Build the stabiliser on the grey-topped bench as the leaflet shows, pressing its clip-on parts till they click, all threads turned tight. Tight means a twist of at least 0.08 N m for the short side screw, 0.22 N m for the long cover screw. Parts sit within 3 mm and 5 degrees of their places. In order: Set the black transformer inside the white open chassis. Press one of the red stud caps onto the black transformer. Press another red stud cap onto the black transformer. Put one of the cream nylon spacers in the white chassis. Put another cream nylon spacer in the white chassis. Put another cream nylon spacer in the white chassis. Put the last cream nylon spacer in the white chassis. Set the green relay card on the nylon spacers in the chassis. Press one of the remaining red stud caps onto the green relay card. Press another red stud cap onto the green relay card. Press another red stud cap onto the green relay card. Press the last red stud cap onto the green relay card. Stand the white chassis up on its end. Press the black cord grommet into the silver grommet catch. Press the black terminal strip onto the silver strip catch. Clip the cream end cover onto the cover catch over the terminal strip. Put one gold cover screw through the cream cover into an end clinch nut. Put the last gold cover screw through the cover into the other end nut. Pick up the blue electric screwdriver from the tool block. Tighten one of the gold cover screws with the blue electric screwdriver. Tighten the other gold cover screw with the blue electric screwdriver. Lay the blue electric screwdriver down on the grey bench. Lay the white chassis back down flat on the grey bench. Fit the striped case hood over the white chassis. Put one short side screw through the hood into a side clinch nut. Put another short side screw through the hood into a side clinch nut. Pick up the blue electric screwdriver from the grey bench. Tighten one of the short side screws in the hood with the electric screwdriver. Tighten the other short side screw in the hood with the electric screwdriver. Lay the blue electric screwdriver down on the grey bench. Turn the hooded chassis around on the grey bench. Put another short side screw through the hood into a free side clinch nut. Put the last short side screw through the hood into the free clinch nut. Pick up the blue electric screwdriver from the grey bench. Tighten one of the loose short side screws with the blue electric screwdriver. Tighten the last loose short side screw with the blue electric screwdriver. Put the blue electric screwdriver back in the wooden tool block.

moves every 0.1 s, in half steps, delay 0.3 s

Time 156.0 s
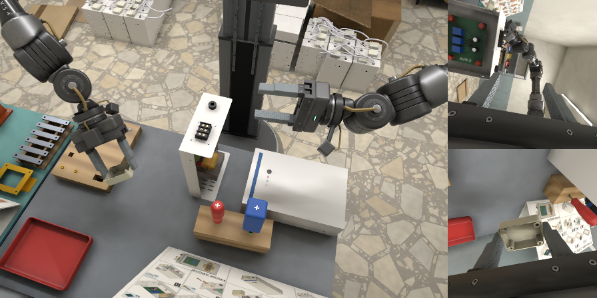C560 R440655326540567437592470527063e373578406 L514615345401500516500400500072e639590362

R570400535450462473500 L411474507500510500500
R571400537450462473500e499526513 L427486510
R567402539452462475500e504520499 L447496511
R568402541452462475500e511522488 L472500509
R567406542453464474500e516522477
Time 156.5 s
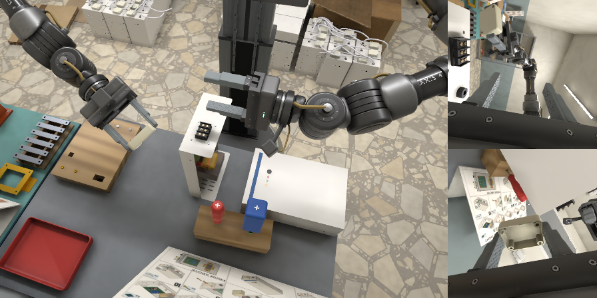C560 R458629335573525437568471567063e366584418 L489606345404500529500400500072e617588347

R564416541453464474500
R556434540457466476500
R537478526472478483500
R518514512486490493500
R505520504495496496500
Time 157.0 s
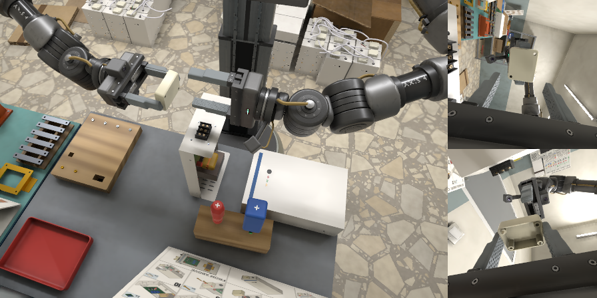C560 R475606346591484463537493593063e369589415 L484606346404500528500400500072e611589345

R499508503
R501502502500500500500
hold
L498500501
L484500508499502498500
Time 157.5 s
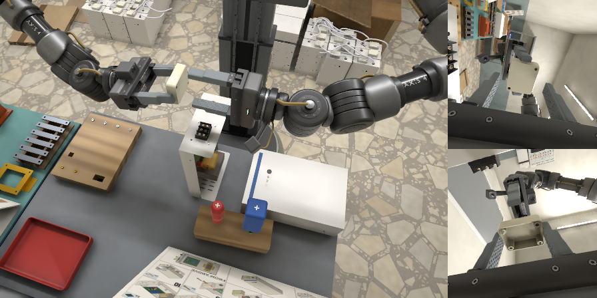C560 R478607348593475472529500596063e373595411 L484606346404500528500400500072e611589345

L467500515
L461500517
L466500514
L481498508
hold
